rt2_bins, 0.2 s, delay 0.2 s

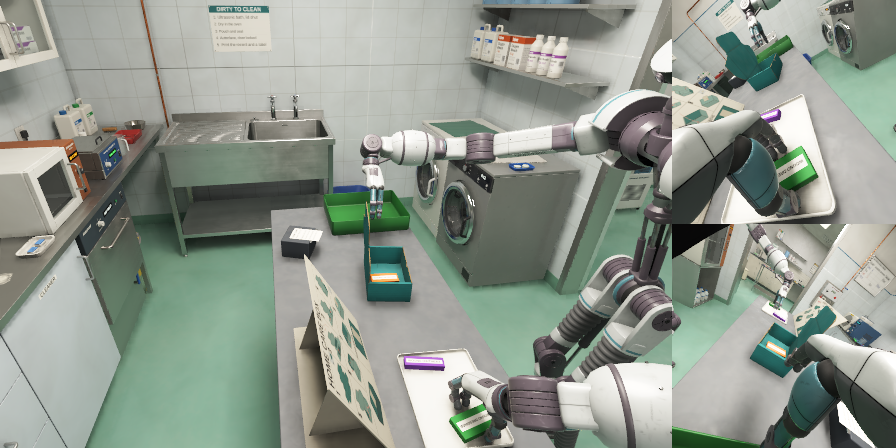R 782 -299 146, -1 15 -99, -5 99 15, 119, tips 22 -14 152, 30 129 154, 6 130 155. L 546 491 25, 0 -2 -100, -46 89 -2, 67, tips 21 -14 153, 30 -102 155, 6 -101 154. Base. Camera 823 1062 843, 7 -87 -50, -100 -9 1

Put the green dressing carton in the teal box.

0 128 128 128 128 128 128 0 128 128 128 128 128 128 128 128 128 128 128 128 128 128 128 155 128 123 128 128 133 128 128 133 128 128 128 128
